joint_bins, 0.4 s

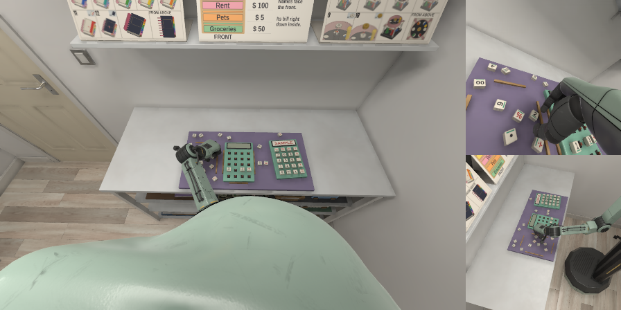R joints -44 11 87 -37 -79 62, 552 296 909, 8 -3 -100, 95 -30 9, 16, tips 20 31 149, 20 82 151, 8 52 90, -14 49 80. Torso joints 788. Base. Camera 95 21 1754, 50 16 -85, 31 -95 0

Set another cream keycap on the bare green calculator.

133 135 106 128 142 134 36 128 129 128 128 127 129 128 128 128 128 128 128 128 128 128 128
